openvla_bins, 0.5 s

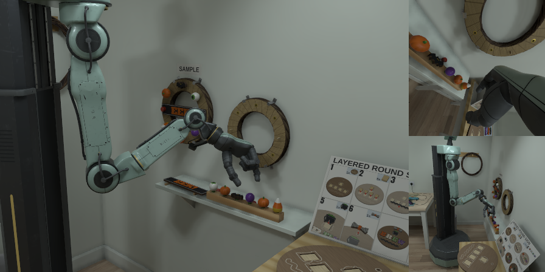R 141 141 1278, 32 89 -33, 86 -13 48, 36, tips 20 18 149, 20 94 150, 8 52 90, -14 49 80. Camera 566, 1 -98 -22

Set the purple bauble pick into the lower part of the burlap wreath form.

142 146 201 118 119 126 82 128 128 128 128 128 128 128 128 128 128 128 128
